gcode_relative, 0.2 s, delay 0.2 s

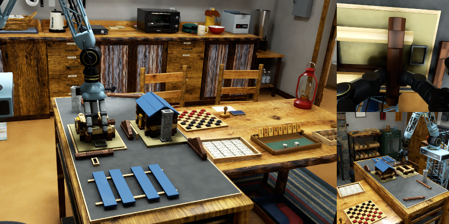R 477 -76 971, 1 -3 -100, 1 -100 3, 17, tips 0 -20 175, 30 95 176, 0 20 177, -30 99 175. Camera 226 -1469 1564, 37 86 -36, 93 -37 7

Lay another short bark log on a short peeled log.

G91 G1 X-0.1 Y0.1 Z-4.6 A0.0 B0.0 C0.0 S2.4
M100 (thumb) 0.0 -1.0 1.0
